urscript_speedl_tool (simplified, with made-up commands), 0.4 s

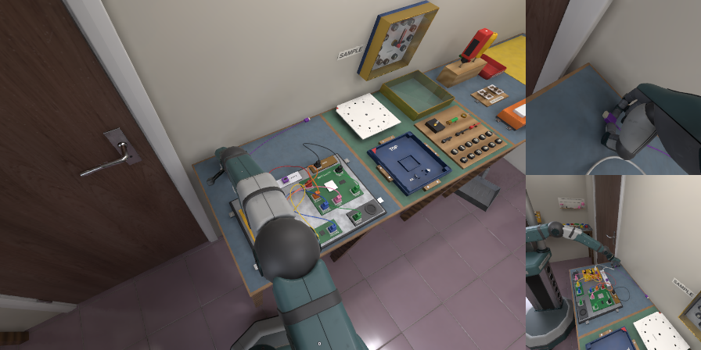R -128 761 494, 6 100 5, -45 -1 89, 2, tips 18 34 106, 19 59 107, 7 43 69. Base. Head 77 58. Camera 743, 0 85 52, 100 0 0

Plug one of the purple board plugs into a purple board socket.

speedl(in_tool([-0.001, 0.000, -0.006, 0.00, 0.00, 0.00]), a=5)
rq_move(255)
set_thumb([0.000, 0.000, 0.000])
set_index([0.000, 0.000, 0.000])
set_middle([0.000, 0.000, -0.008])
set_base([0.000, 0.000, 0.000])
set_head([0.00, 0.00])
